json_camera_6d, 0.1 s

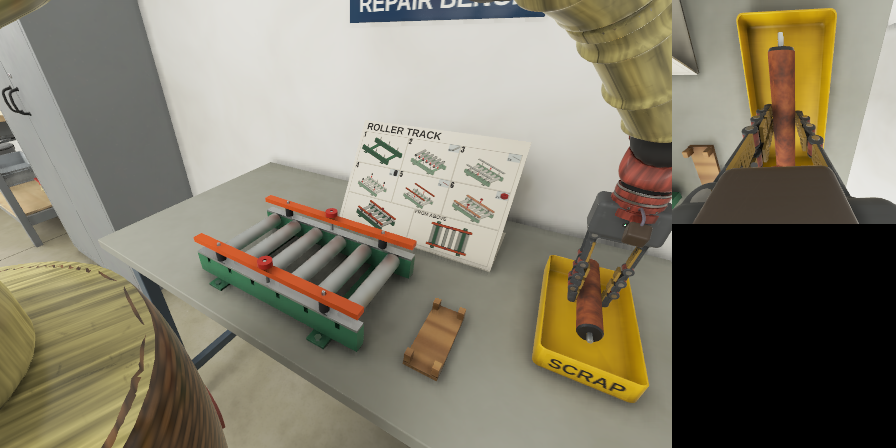R 454 119 580, 3 85 53, 85 26 -46, 34. Camera 498, -3 -85 -52
{"arm": {"position": [0.454, 0.119, 0.580], "rotation": [0.532, -0.460, 0.711, 0.847, 0.263, -0.463], "gripper": 0.034}}

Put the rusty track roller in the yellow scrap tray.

{"arm": {"position": [0.453, 0.137, 0.593], "rotation": [0.524, -0.461, 0.716, 0.851, 0.260, -0.456], "gripper": 0.026}}
